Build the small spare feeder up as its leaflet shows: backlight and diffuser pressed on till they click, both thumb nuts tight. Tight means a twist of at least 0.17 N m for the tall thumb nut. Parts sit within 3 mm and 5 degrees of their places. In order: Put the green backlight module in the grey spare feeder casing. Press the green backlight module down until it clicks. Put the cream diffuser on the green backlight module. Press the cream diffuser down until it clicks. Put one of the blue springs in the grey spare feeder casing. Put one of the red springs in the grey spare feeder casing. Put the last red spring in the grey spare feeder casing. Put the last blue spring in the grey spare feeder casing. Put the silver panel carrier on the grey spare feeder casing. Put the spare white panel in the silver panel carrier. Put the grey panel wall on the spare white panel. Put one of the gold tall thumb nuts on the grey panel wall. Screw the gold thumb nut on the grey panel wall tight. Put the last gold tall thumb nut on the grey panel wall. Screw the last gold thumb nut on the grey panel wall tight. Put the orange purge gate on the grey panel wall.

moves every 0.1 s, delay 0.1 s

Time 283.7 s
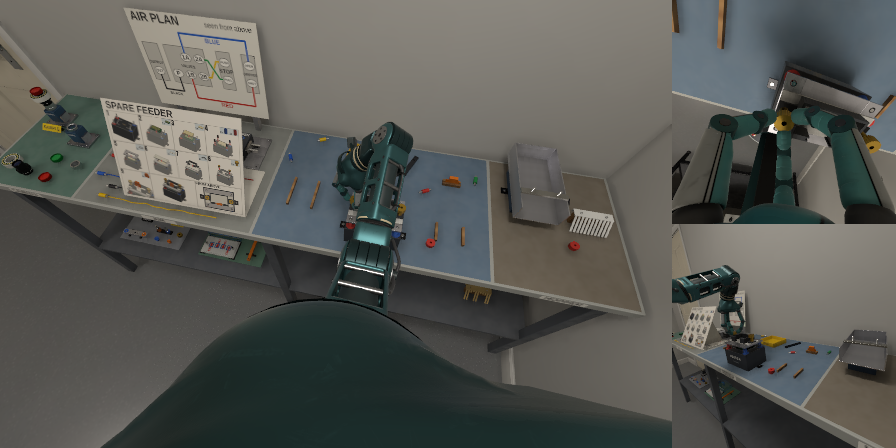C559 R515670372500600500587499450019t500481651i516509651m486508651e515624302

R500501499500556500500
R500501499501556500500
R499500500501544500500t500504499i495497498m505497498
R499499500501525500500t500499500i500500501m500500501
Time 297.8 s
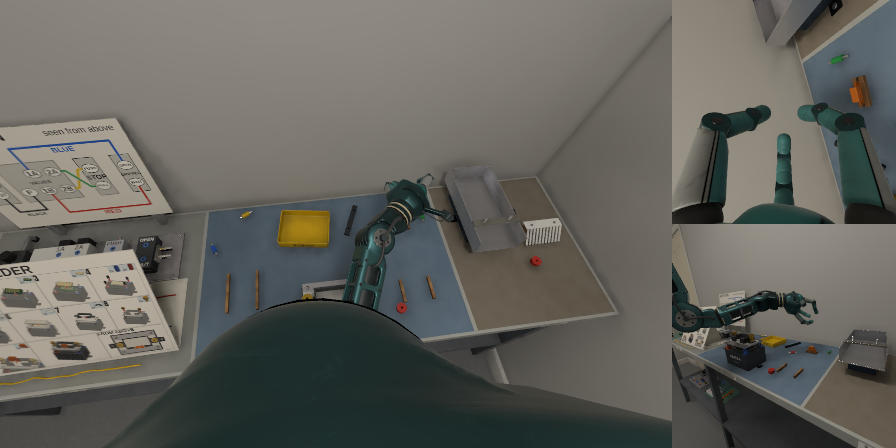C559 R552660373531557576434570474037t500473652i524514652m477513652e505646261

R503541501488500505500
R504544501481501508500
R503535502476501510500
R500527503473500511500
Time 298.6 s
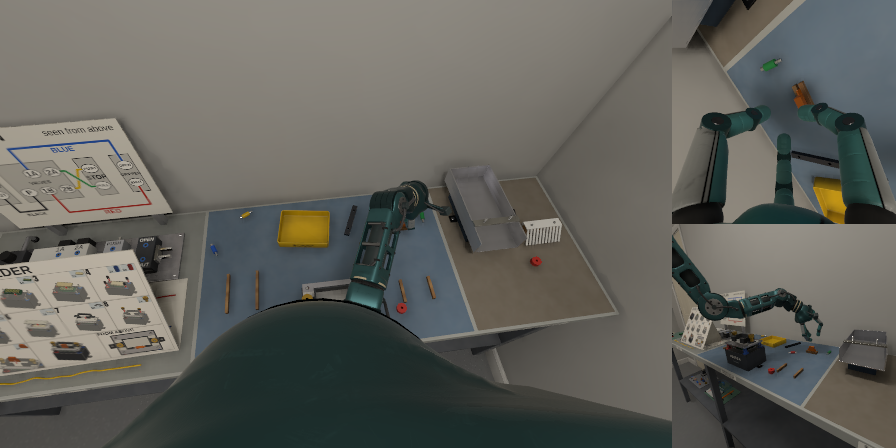C559 R553685373512595530421527444037t500473652i524514652m477513652e511639280

R501517502474500510500
R501510501483500507500
R500504499493500503500
R500500498
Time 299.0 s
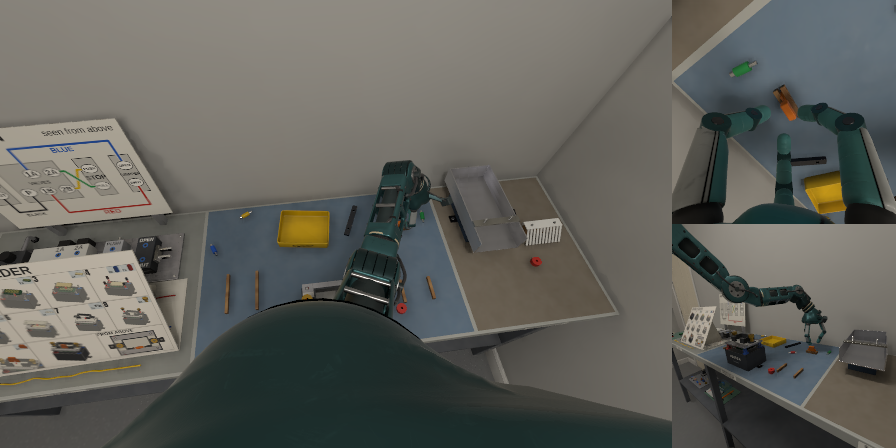C559 R552691372500600500420500440037t500473652i524514652m477513652e518626298

hold
hold
hold
R500501502
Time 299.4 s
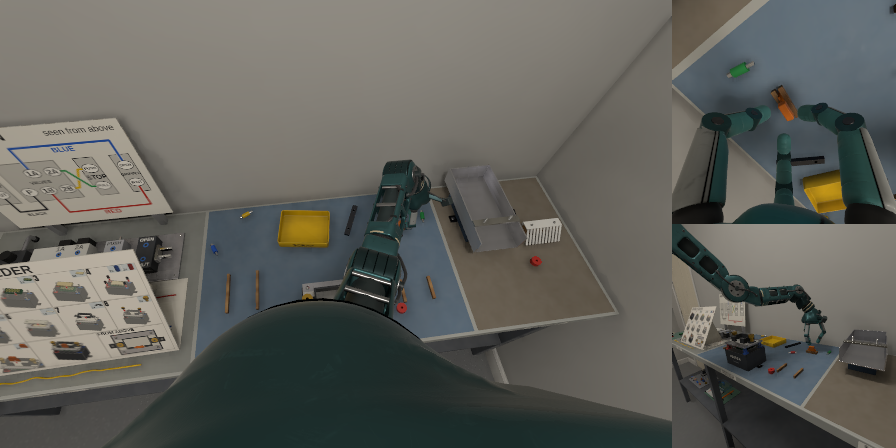C559 R553691372500600500420500440037t500473652i524514652m477513652e518626300

hold
hold
hold
R498507501
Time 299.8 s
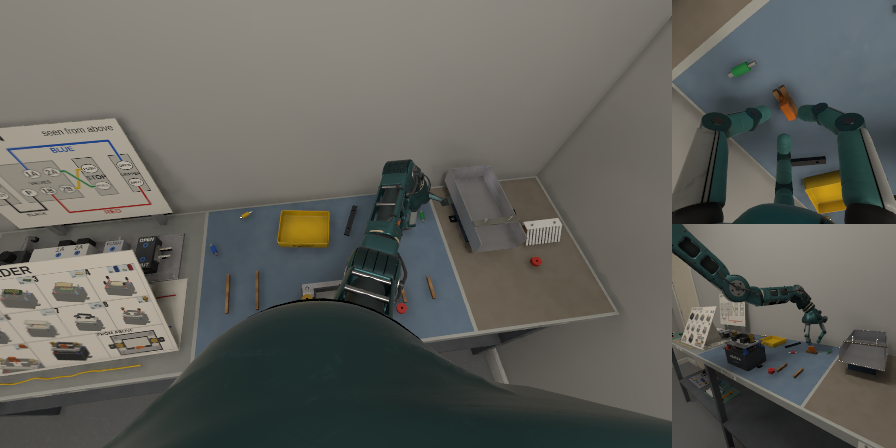C559 R552691373500600500420500440037t500473652i524514652m477513652e518626299

R497514503500499500500
R497518503
R499516501
R500510500
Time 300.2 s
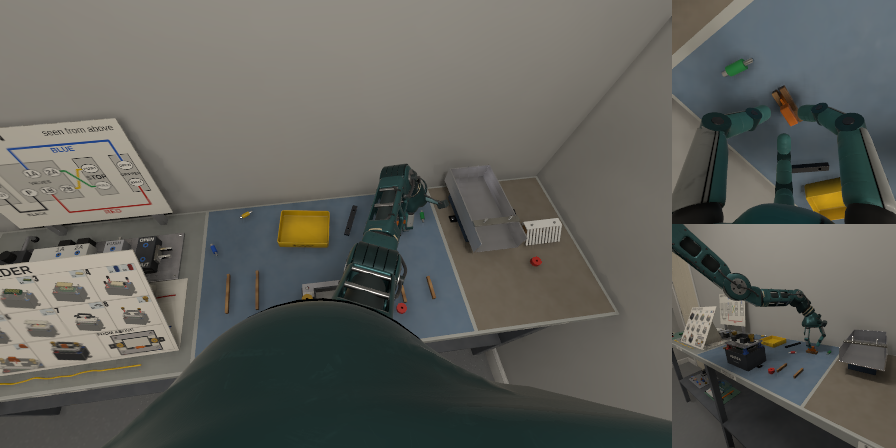C559 R551697373500600500420500439037t500473652i524514652m477513652e518624301

hold
hold
R500500499t500503500i499499500m502499500
Rt500508500i494496500m507496500
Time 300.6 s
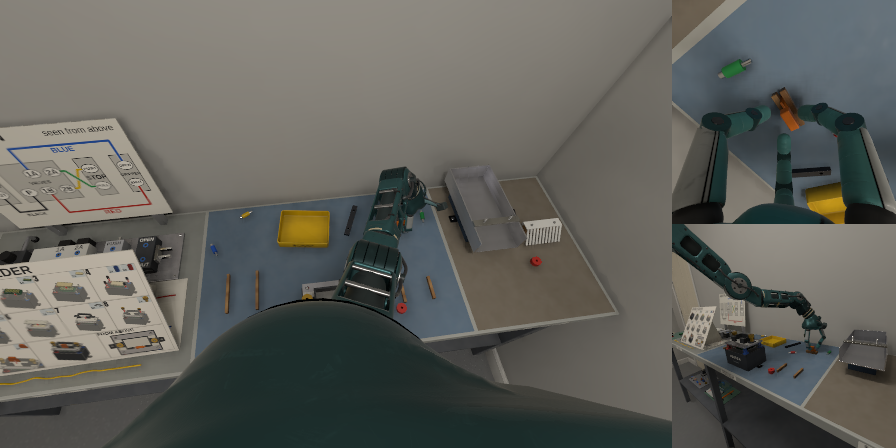C559 R552698373500600500420500439037t500473652i524514652m477513652e518624302

Rt500512500i491495500m510494500
Rt500511500i490494500m510494500
Rt500505500i492495500m505497500
Rt500501500i499500500m501499500
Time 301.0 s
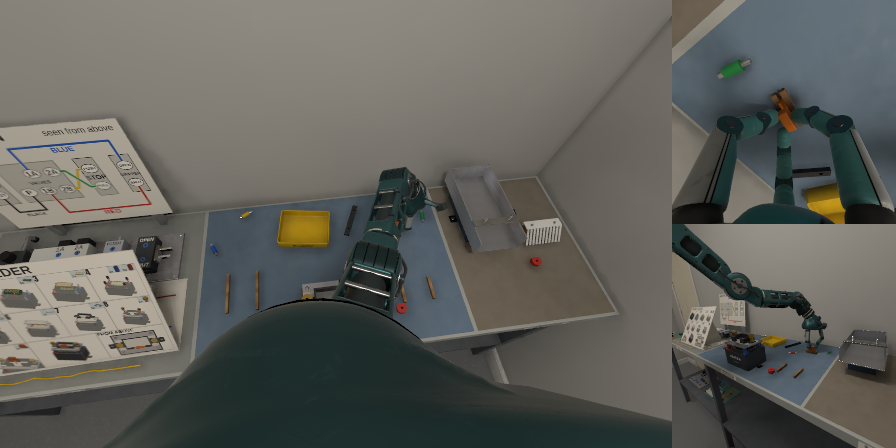C559 R552698373500600500420500439016t500485653i516509653m486508653e518624301

Rt500503498i496497497m504497497
Rt500507496i492495495m508495495
Rt500506497
R500495500t500505498i491494495
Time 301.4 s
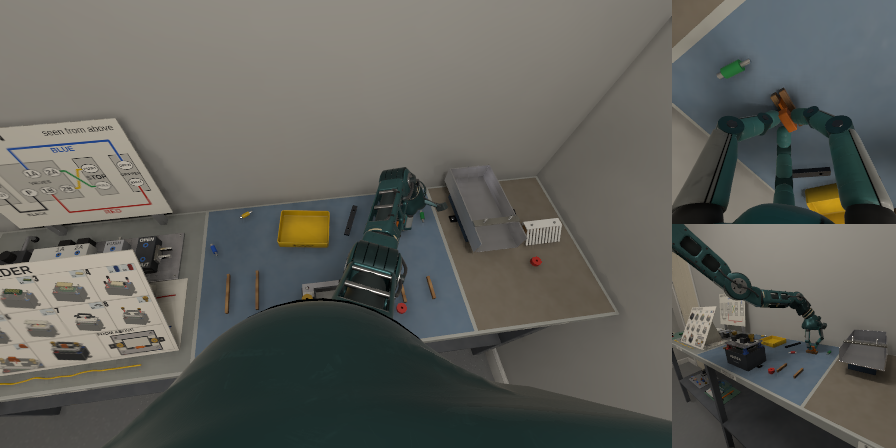C559 R552699373500600500420500439013t500487651i516509652m489507651e518624301

R500489499i491495496m505497498
R500480499
R500476499m505498498
R500483500i491494495m505498498
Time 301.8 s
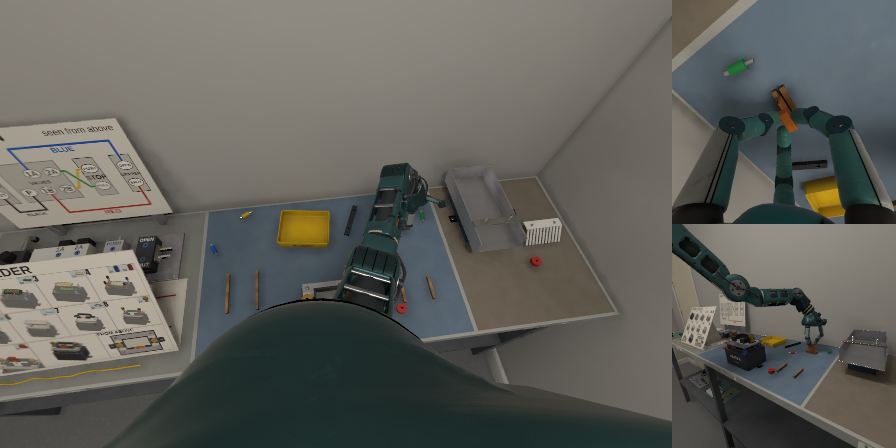C559 R552693373500600500420500439012t500488651i516509653m489506651e518625300

R500493500m505498498
hold
hold
R500494499507500497500i491494495m505499497
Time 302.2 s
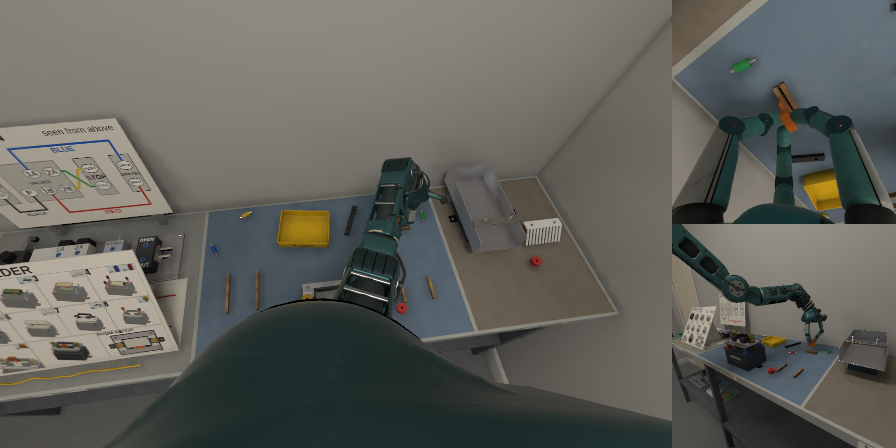C559 R552690373500600500420500439012t500488651i516509652m489506651e518626299

R499488498515500494500i491494495m505499498
R498487496522500491500i491494495m505499498
R499489497526500489500i491494495m505499498
R499492497527500489500i491494495m505499498
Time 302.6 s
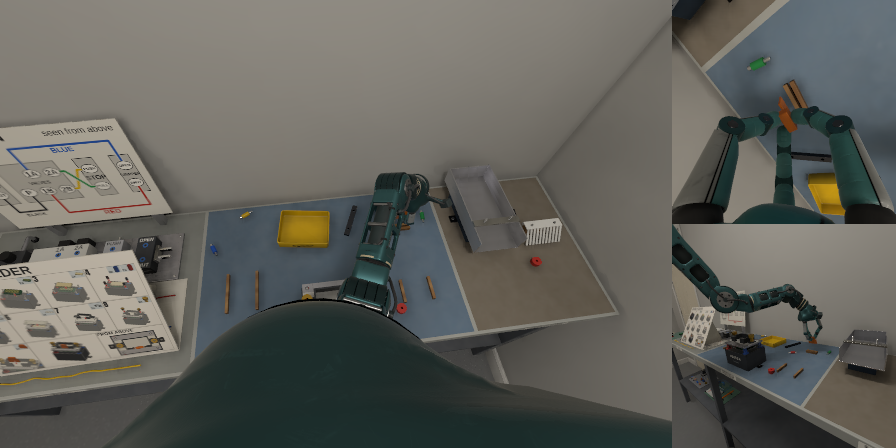C559 R552685373509597523421521442012t500488651i516509652m489506651e514634289

R499493497528500489500i491494495m505500498
R499493498527500490500i491494495m505500498
R498492498525500490500i491494495m505500498
R498487499524499490500i490493495m505500498
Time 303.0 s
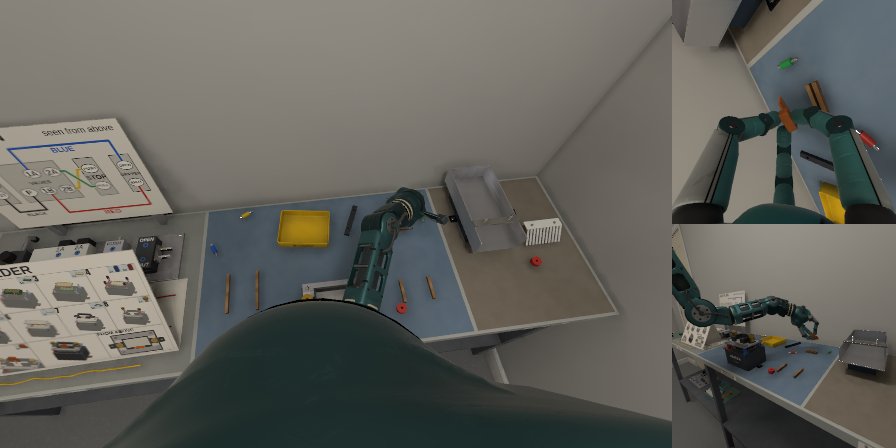C559 R552682373523579556427552456012t500488651i516509652m489506651e508643271

R498482498523499491500t501503499i490493495m505500499
R498483499517499493500t501503499i490493495m505500499
R498490500t501503499i490493495m505500499
R499497501503500499500t501503498i490493495m505501498
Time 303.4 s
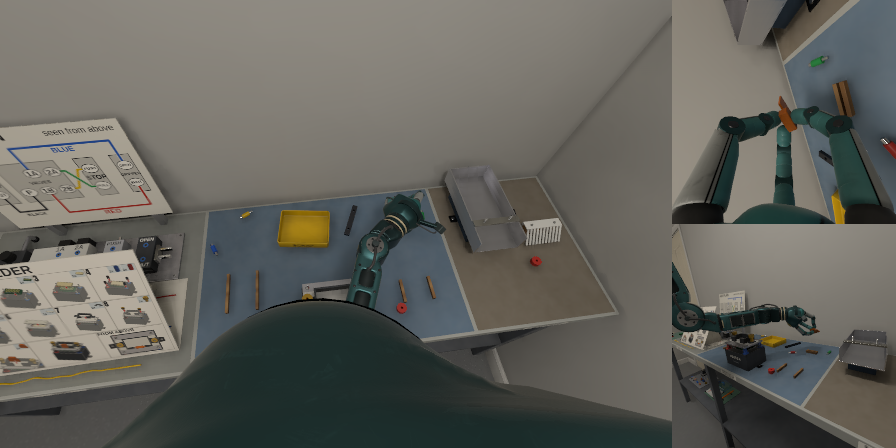C559 R552674373531558575434570472012t500488652i516509652m489506652e505646262

Ri490493495m505501498
Rt501503499i490493495m504501498
Rt501503499i490493495m504501499
Rt501503499i490493495m504501499
